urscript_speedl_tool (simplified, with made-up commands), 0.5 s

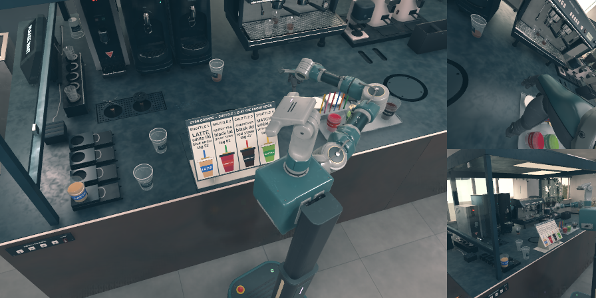R 339 1163 1370, -1 100 0, 1 0 100, 96, tips 15 -12 123, 23 106 124, 6 106 126, -10 40 66, -21 39 60. Base. Camera 1438, 0 77 64, 100 0 0

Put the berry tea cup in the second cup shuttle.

speedl(in_tool([0.000, 0.001, 0.000, 0.00, 0.00, 0.00]), a=5)
rq_move(0)
set_thumb([0.000, 0.000, 0.000])
set_index([0.000, 0.000, 0.000])
set_middle([0.000, 0.000, 0.000])
set_ring([0.000, 0.000, 0.000])
set_little([0.000, 0.000, 0.000])
set_base([-0.065, -0.096, -0.358])
